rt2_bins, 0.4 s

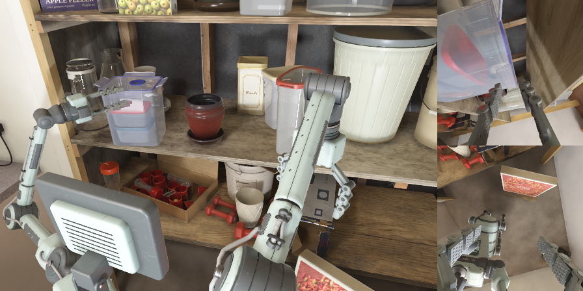R 467 -215 170, 0 0 -100, 0 -100 0, 116. L 433 522 219, 99 -10 4, -5 -4 100, 38. Camera -10 -456 591, 59 64 -49, 72 -69 -2

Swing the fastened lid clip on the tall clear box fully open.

0 128 128 128 128 128 128 0 128 127 128 125 132 129 172
